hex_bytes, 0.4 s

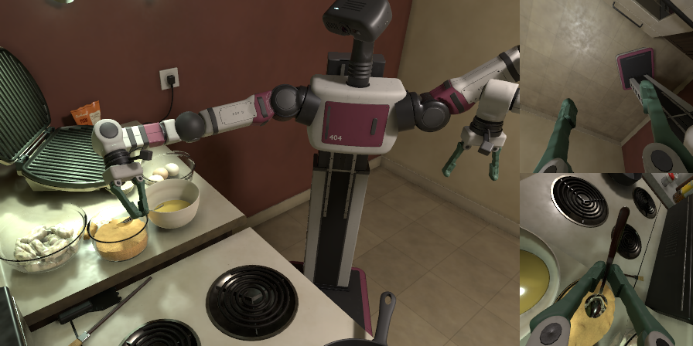R -288 596 747, 42 69 -58, -56 -31 -77, 6. L 543 541 846, 0 100 0, -99 0 14, 100. Camera 775, 0 54 84, 100 -1 0

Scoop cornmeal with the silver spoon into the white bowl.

6BF81C87E6E48FDAADFFF800800800800800800000
